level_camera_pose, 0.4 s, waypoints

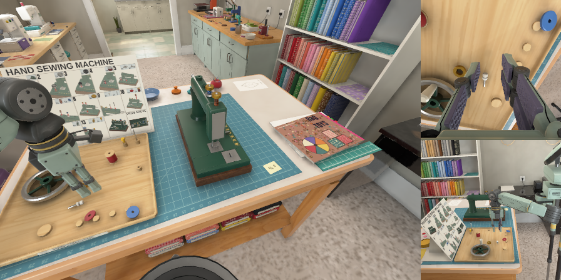R -320 392 256, 0 100 0, 58 0 -81, 32. Base. Head -17 43. Camera 482, 0 68 73, 100 0 0
R420598314500600500558500419032 B500500500 E500500

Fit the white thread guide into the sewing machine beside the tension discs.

R411604311500600500550500413032
